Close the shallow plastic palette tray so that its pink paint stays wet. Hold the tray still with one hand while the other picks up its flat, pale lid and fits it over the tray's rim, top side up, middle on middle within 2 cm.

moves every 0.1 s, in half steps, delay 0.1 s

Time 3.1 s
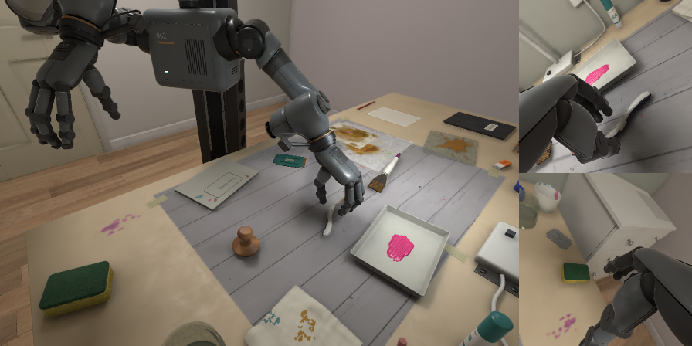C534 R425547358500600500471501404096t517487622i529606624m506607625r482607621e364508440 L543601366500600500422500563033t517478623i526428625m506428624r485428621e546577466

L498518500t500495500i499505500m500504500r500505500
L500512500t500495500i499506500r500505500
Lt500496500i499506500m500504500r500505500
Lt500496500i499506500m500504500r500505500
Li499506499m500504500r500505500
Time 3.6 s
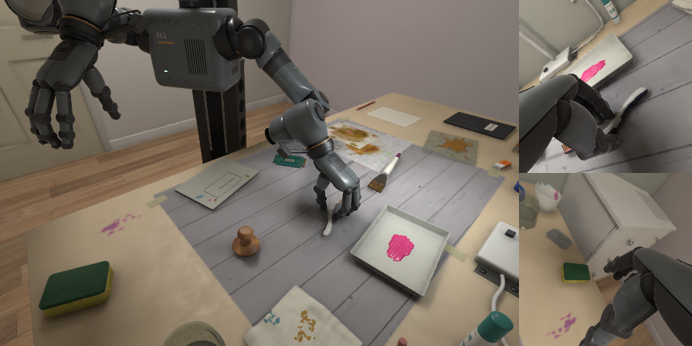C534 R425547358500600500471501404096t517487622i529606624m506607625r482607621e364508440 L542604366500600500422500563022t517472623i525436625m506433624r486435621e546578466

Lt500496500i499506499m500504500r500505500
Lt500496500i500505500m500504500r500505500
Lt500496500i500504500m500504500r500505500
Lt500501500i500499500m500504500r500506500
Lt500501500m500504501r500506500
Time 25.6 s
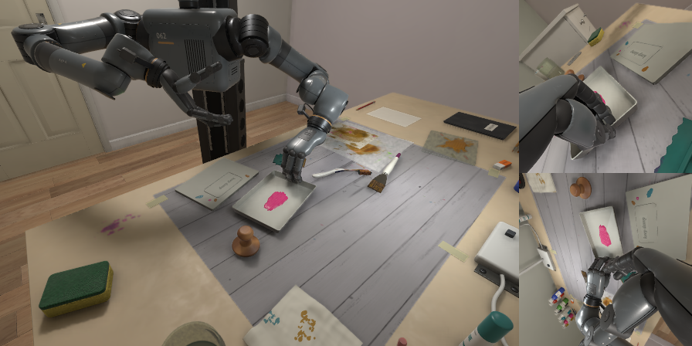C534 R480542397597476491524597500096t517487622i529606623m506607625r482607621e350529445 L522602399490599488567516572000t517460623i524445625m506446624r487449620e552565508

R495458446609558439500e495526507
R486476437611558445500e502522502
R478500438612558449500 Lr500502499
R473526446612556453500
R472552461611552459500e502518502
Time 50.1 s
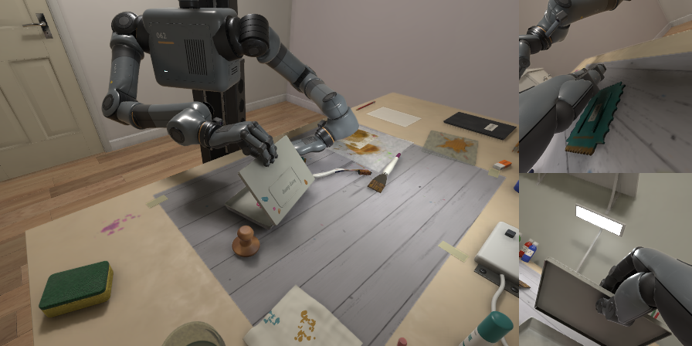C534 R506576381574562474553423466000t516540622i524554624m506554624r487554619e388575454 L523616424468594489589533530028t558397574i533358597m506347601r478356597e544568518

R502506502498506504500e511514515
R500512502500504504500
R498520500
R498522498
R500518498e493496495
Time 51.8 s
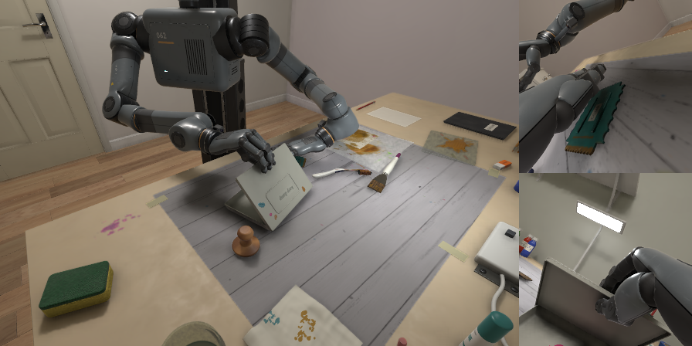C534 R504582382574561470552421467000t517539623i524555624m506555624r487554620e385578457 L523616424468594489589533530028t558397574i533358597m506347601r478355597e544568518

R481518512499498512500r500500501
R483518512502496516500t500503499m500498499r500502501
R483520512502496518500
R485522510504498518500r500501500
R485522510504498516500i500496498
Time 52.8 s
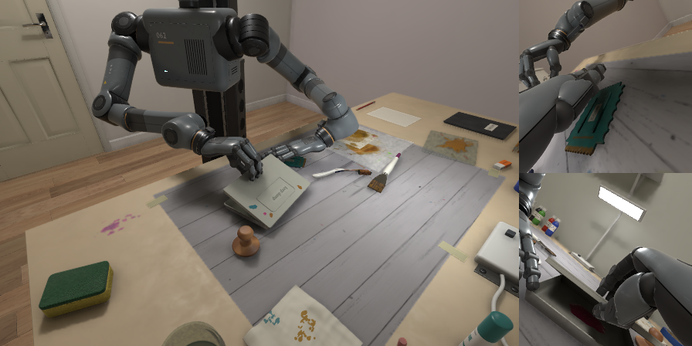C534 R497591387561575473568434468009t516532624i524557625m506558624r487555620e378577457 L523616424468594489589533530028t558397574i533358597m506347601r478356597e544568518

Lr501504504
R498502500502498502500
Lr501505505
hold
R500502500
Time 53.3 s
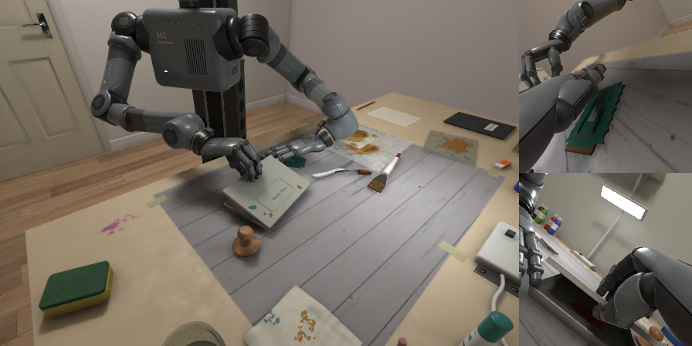C534 R496592387560575473569434468011t516531624i524558625m506558624r487555620e377577457 L523616424468594489589533530028t558397574i533358597m506347601r478356597e544568518

L502498500
L502494502
L503492506
Rt501508498i500495499m500496499 L505492514
Rt500503500i500498500m500499500 L510492523
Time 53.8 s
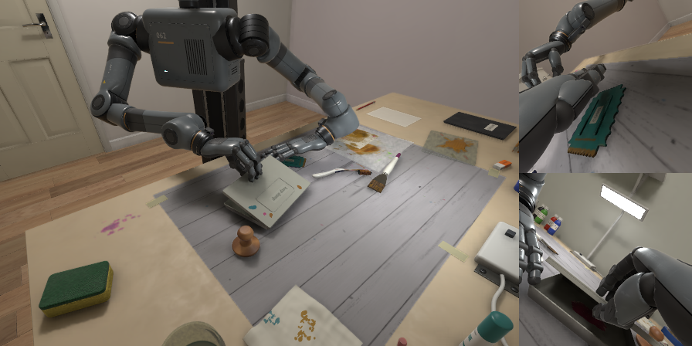C534 R496592387560575473569434468011t517530624i524558625m506558624r487555620e377577457 L524614426469595490590532530028t558397574i533358597m506347601r478359600e544567519

Rt500499500i500501500m500501500 L513490531
R500504500t500499500m500502500r500502500 L519480528r500497497
Rt500499499i500502499m500503500r500503500 L524470520r500496496
R500502500t500499499i500503500m500503500r500503500 L529462511r500496496e496500504
R494502505t500496499i501507500m500505500r499508500 L529460505e492514497
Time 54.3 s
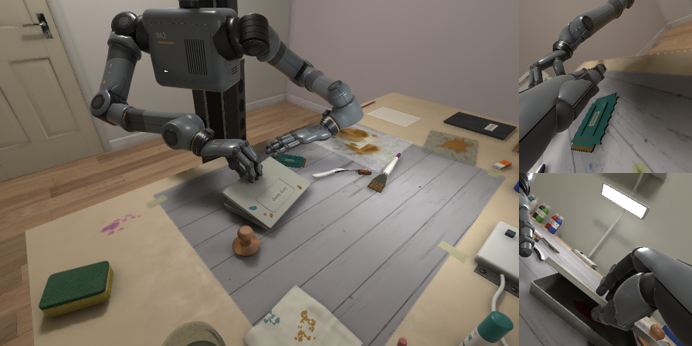C534 R496593387559576474569435468016t517528624i525560624m506560624r486558620e377576456 L528609432470595490590532530028t558397574i533358597m506347601r478357598e542564523

R464502526t500493499i501510500m500509500r499510500 L526462503
R436498546502502502500t500496500r499510501 L522466504500500500500
R438486544507502513500t500499500i500504500 L516474502
R463476528513500527500t500501500 L510484501
R498482502515498535500 L506494499
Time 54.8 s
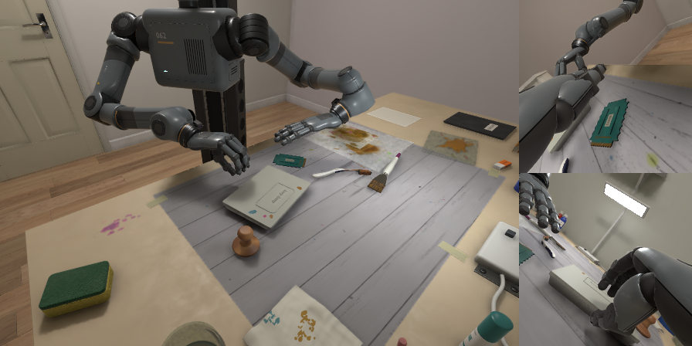C534 R485592395554581476573441465031t517522624i526570625m506570624r485569621e368579462 L534600432470595489590532530028t558397574i533358597m506347601r478356597e542565523

R525496484515498535500t500501500 L504500500
R538500474515500535500
R539502472515500535500
R543502470515500535500
R547504465515500535500
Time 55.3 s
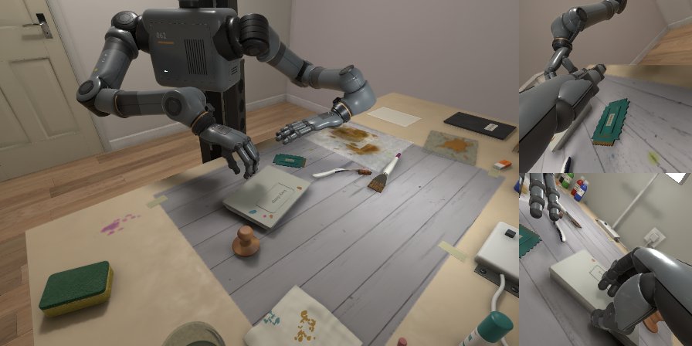C534 R492592391525596489588473460030t517523624i526570625m506570624r485570621e377564447 L535600432470595490590532530028t558397574i533358597m506347601r478356597e543565523

R553504463513500531500e601416460
R553504463511500527500e604408472
R539502470508500519500e589428487
R524502480505500512500e562456500
R511500489501502506500
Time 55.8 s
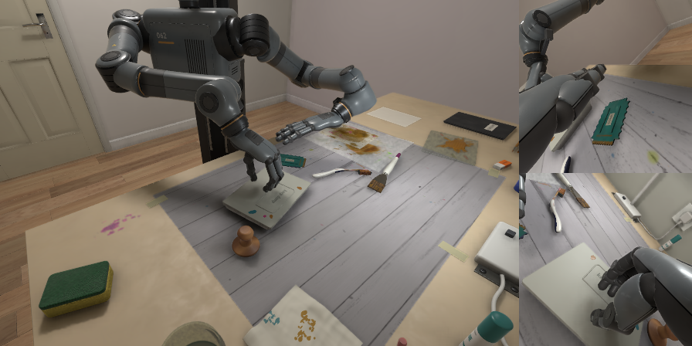C534 R503593383500600501591500459030t517524624i526570625m506570624r485570621e403543438 L535600432469595490590532530028t558397574i533358597m506347601r478356597e543565523

hold
hold
hold
R500502500
R500510500500498500500
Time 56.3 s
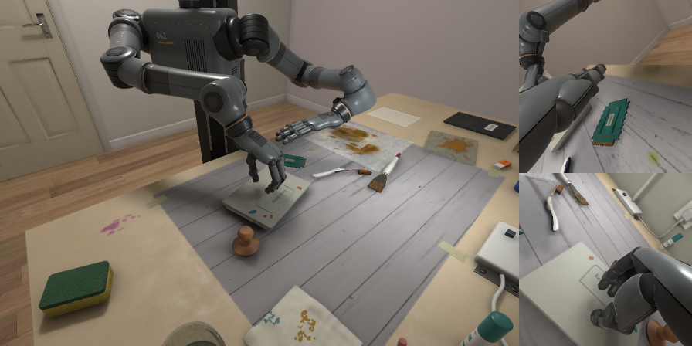C534 R504593382498600501591502458030t517524624i526570625m506570624r485570621e407540439 L535600432469595490590532530028t558397574i533358597m506347601r478356597e543565523

R500518500
R500520500
R500518500
R500516500
R500518500500498500500
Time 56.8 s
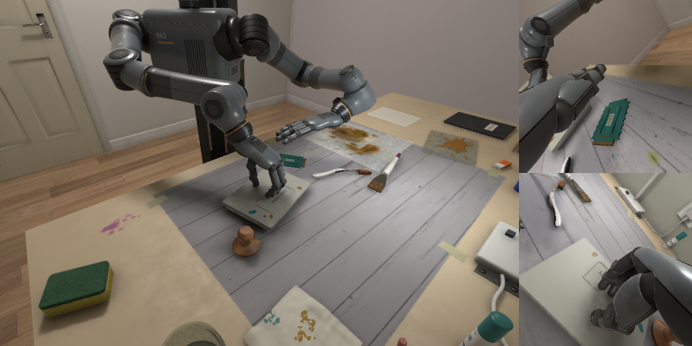C534 R504597382498600501591502459030t517523624i526570625m506570624r485570621e408542439 L535600432469595490590532530028t558397574i533358597m506347601r478356597e543565523

R500522498
R498524498t501501500
R498524498
R498526498
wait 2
Rt501505500i500498500m500499500
R498528498t501506499i500497499
hold
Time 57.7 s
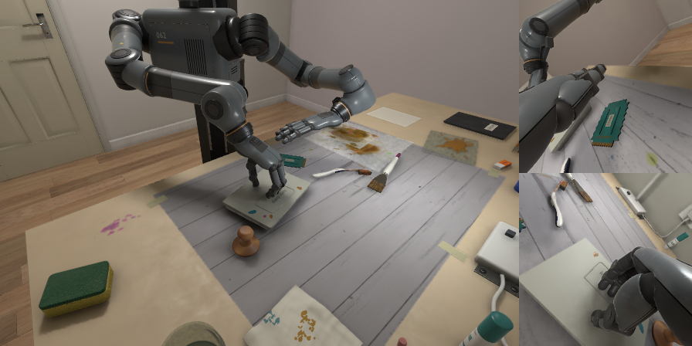C534 R504597382498600501592502460030t516523623i526570625m506569624r485570621e409542440 L535599433470595489590532530028t558397574i533358597m506347601r478356597e543565523

Rm500499499
Ri500498500m500499500
hold
R502524496
R500518496
R500508496e490494497
R496494498e483480490
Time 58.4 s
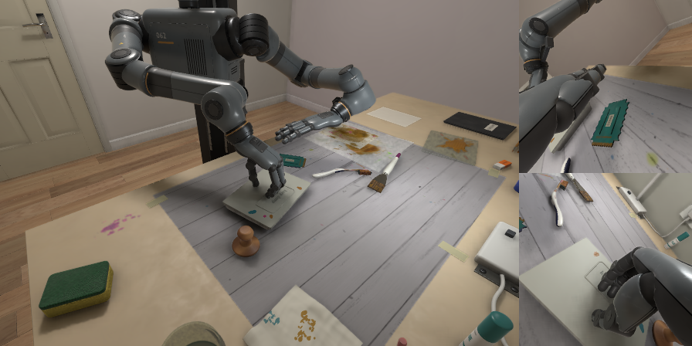C534 R504597382498600501592503460027t516524623i525567624m506568624r485570621e409542440 L535600433470595489590532530028t558397574i533358597m506347601r478356597e543565523

R492482503e477472486
R492476505t500496501i500503501m500502500e477472490
R493484507e483480494
R496492502m500501500e490486497
hold
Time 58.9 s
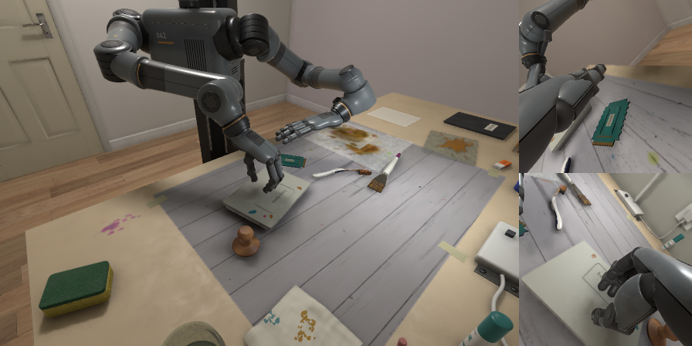C534 R503594383498600501592502460028t517525623i526569625m506570624r485570621e404536437 L535600432469595490590532530028t558397574i533358597m506347601r478356597e543565523

L500500500
R498500500
hold
hold
R500500500 L506498483500500496500
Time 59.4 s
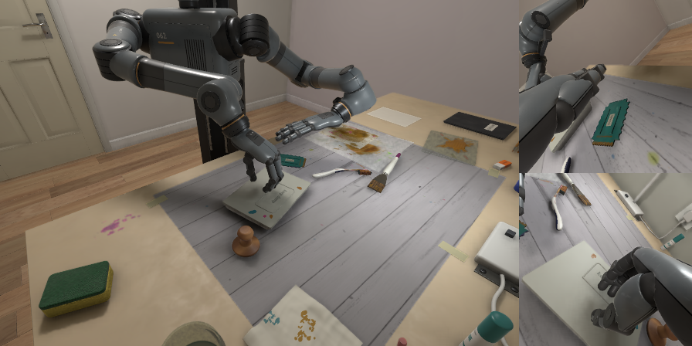C534 R502593383498600501592502460029t516524623i526569625m506570624r485570621e404535437 L535600432469595490590532530028t558397574i533358597m506347601r478356597e543565523

L515498464499500494500
L525498443499500490500
L531496429501498486500
L535494422500498484500
L534496420498498484500
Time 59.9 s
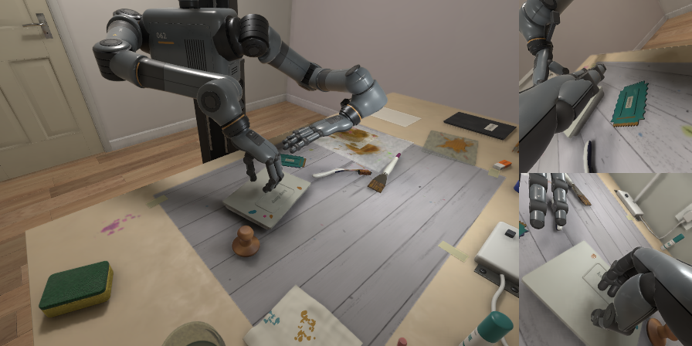C534 R503593383498600501592502460029t516524623i526569625m506570624r485570621e404535437 L541599419478597490592524531028t558397574i533358597m506347601r478356597e549565513

L535496422499498486500
L535494422499498486500
L535494422498498484500
L535496422498498484500
L535496422498498484500
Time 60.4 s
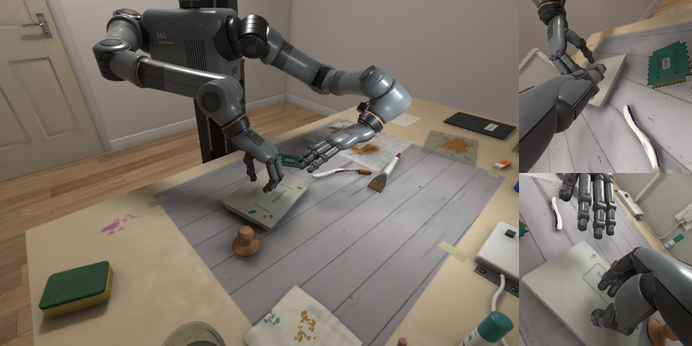C534 R503593383498600501592502460029t516524623i526569625m506570624r485570621e404535437 L552598396492599490594511532028t558397574i533358597m506347601r478356597e559562489

L530496421496500484500e515474430
L513504422497500486500
L493512426499498486500
L469522433499498488500
L452528438499498490500
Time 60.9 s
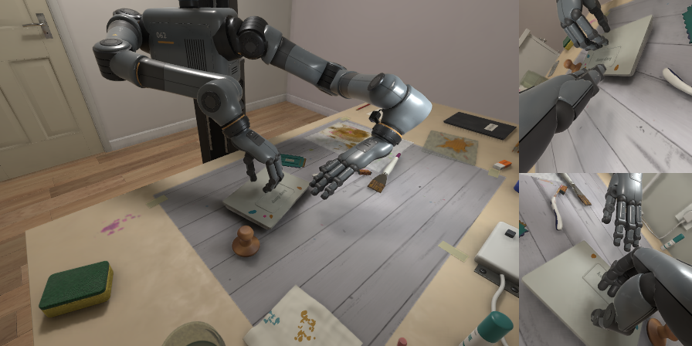C534 R503594383498600501592502460029t516524623i526569625m506570624r485570621e404535437 L556600377504599489595500532028t558397574i533358597m506347601r478356597e561557474

L448530445499500492500
L453528454497500492500
L463526475
L475522494
L486512503500500500500
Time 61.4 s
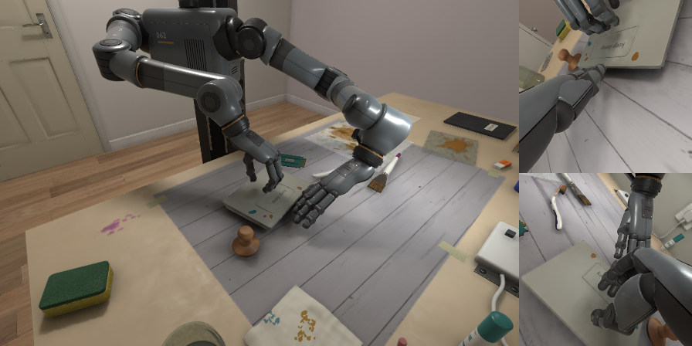C534 R502594383498600501592502460029t516524623i526569625m506570624r485570621e404535437 L544608366510599488594494533028t558397574i533358597m506347601r478356597e558559464

L492504505
L493500507
L491500507
L491500507
L491500507
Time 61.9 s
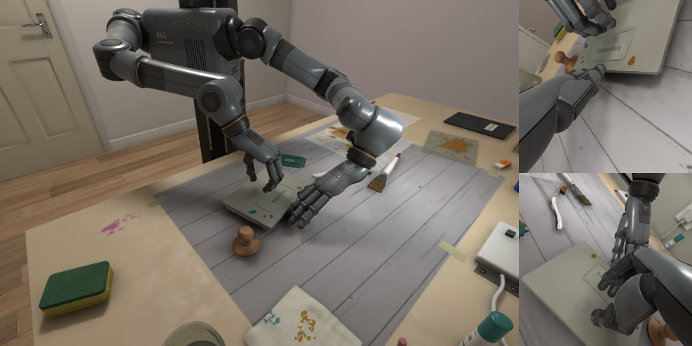C534 R503594383498600501592502460029t516524623i526569625m506570624r485570621e404535437 L542609368510599488594494533028t558397574i533358597m506347601r478356597e558560465

L492500505
L494500505
hold
Li500499499
hold
hold
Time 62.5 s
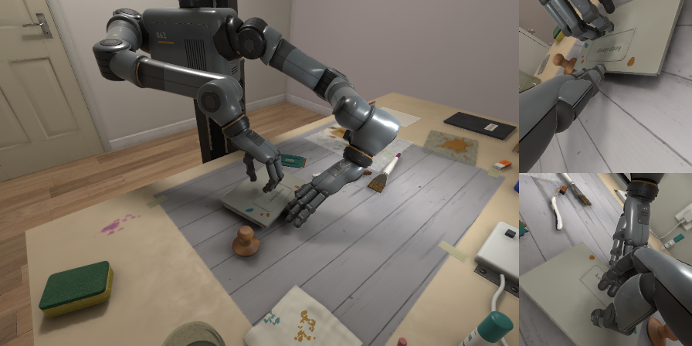C534 R503594383498600501592502460029t516524623i526569625m506570624r485570621e404535437 L541609368510599489594494533028t558397574i533357596m506347601r478356597e558560466

R487498507500502498500e477486492
R469498517498504498500e450478487
R450498527498508496500e422480487
R437498536497508494500
R432498541497508494500
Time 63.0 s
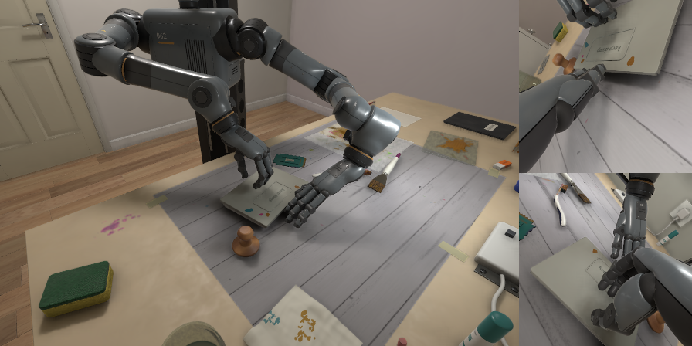C534 R495593387500600499590499456029t516524623i526569625m506570624r485570621e394532435 L541609368510599489594494533028t558397574i533357596m506347601r478356597e558560466

R434500543497510494500e408518509
R434504543497510494500e411528517
R434508541497510494500 L500500500i500501500
R434514541497510494500
R436516540497510494500
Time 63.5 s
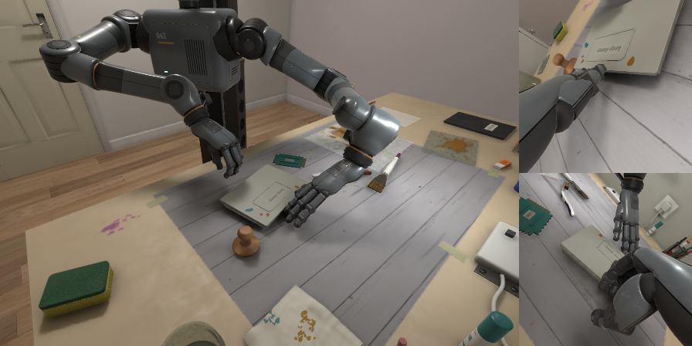C534 R477594398506600495585492448029t516524623i526569625m506570624r485570621e369536438 L541609368510599489594494533028t558397574i533358596m506347601r478356597e558560466

R441516536497510494500 Li500499500
R449516531497510494500
R462512524
R475508516500504498500
R489504507 Li500501500
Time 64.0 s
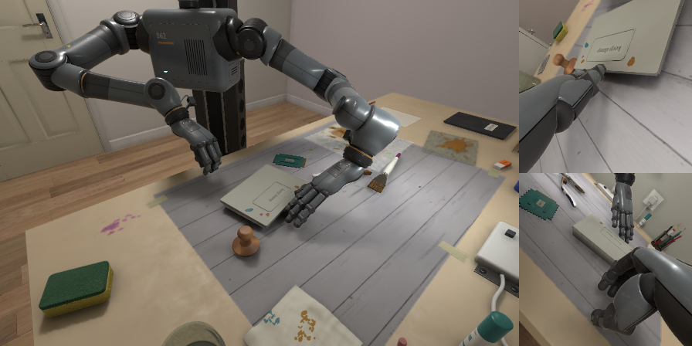C534 R464597406511599492581487442029t516524623i526569625m506570624r485570621e352544447 L541609368510599489594494533028t558397574i533357596m506347601r478356597e558560466

hold
hold
Li500499499
Rt501500500i500501500 Li500499500
Rt515505501i501510501m500505502r500501500
Rt540524493i503534498m500522504r499512502
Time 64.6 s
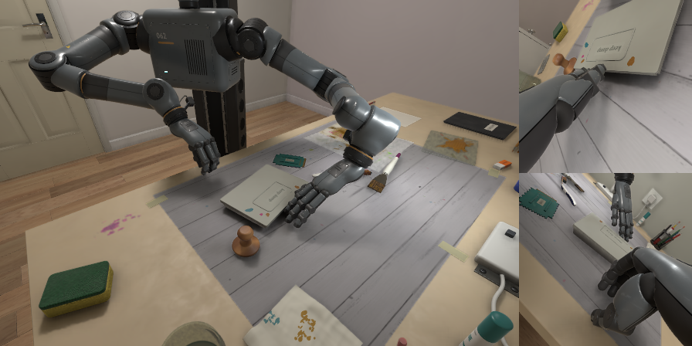C534 R463598407511599492580487442029t518524623i526570625m506570624r485570621e351545448 L541609368510599489594494533028t558397574i533357596m506347601r478356597e558560466

Rt550544478i506555485m500554497r497532501
Rt535558462i506558473m500568482r494559486
Rt501558457i504534480m500554476r494558475 Li500500499
Rt487538471i502514488m500524485
Rt486517488i501505494m500510491 Li500500499
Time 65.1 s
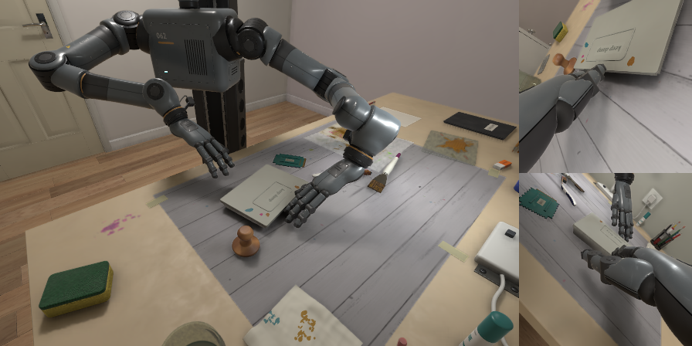C534 R463598407511599492580487442037t573585587i532636604m506641613r480628611e351545448 L541609368510599489594494533028t558397574i533357597m506347601r478356597e558560466

Rt493505497i501505494m500506494r499505495
R500502500t497502499
R502508500 Li500500501
R504518498m500501498
R508528495t501500500
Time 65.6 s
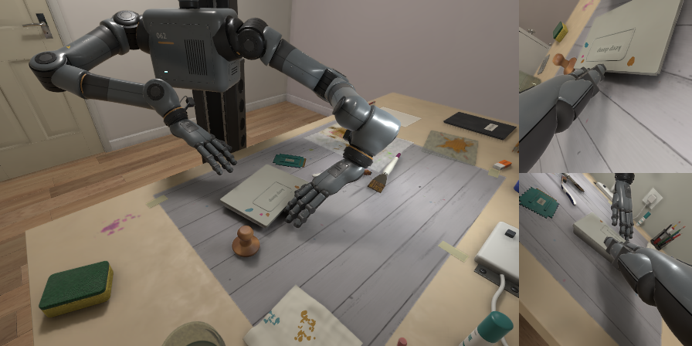C534 R463598407511599492580487441028t559603574i533642597m506653602r478644597e351546448 L541609368510599489594494533028t558397574i533357596m506347601r478356597e558560466

R510536495m500500499
R512536495t499500500
R508532495
R506524497
R504514498e506502497
